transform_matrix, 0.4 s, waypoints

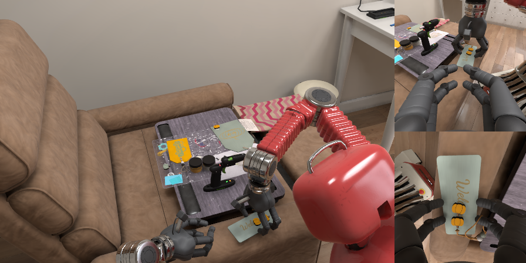R 478 -163 98, 0 1 -100, 86 -51 -1, 55, tips 18 -36 135, 18 35 133, -18 35 133, -18 -36 134. L 564 3 191, -23 -83 -50, -96 27 0, 9, tips 18 13 146, 18 -13 147, -18 -13 146, -18 13 146. Camera 237 512 990, 43 -67 -60, -87 -49 -7
right matrix: 0.509 0.861 -0.001 0.478 0.861 -0.509 0.009 -0.163 0.007 -0.006 -1.000 0.098; gripper: 0.055; thumb: 0.018 -0.036 0.135; index: 0.018 0.035 0.133; middle: -0.018 0.035 0.133; ring: -0.018 -0.036 0.134
left matrix: -0.136 -0.964 -0.229 0.564 -0.482 0.267 -0.835 0.003 0.866 -0.003 -0.501 0.191; gripper: 0.009; thumb: 0.018 0.013 0.146; index: 0.018 -0.013 0.147; middle: -0.018 -0.013 0.146; ring: -0.018 0.013 0.146

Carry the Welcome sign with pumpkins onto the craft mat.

right matrix: 0.511 0.860 -0.002 0.481 0.860 -0.511 0.005 -0.166 0.003 -0.004 -1.000 0.140; gripper: 0.040; thumb: 0.018 -0.031 0.135; index: 0.018 0.027 0.132; middle: -0.018 0.027 0.131; ring: -0.018 -0.027 0.132
left matrix: -0.137 -0.964 -0.229 0.564 -0.481 0.267 -0.835 0.003 0.866 -0.004 -0.500 0.191
